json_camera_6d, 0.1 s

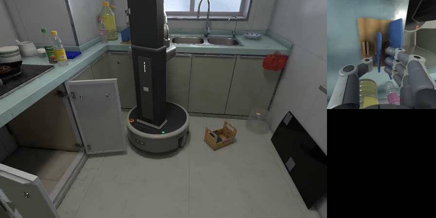R -309 -815 1849, -2 92 40, -17 39 -90, 19, tips 0 -22 176, 30 20 178, 0 20 178, -30 20 178. Base. Camera 1253, 0 -84 -54
{"arm": {"position": [-0.309, -0.815, 1.849], "rotation": [0.985, 0.091, -0.146, -0.170, 0.392, -0.904], "gripper": 0.019, "thumb": [0.000, -0.022, 0.176], "index": [0.030, 0.020, 0.178], "middle": [0.000, 0.020, 0.178], "ring": [-0.030, 0.020, 0.178]}, "base": [0.000, 0.000, 0.000]}

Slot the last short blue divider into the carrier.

{"arm": {"position": [-0.310, -0.798, 1.859], "rotation": [0.985, 0.093, -0.146, -0.171, 0.394, -0.903], "gripper": 0.020, "thumb": [0.000, -0.022, 0.176], "index": [0.030, 0.020, 0.178], "middle": [0.000, 0.020, 0.178], "ring": [-0.030, 0.020, 0.178]}, "base": [0.000, 0.000, 0.000]}
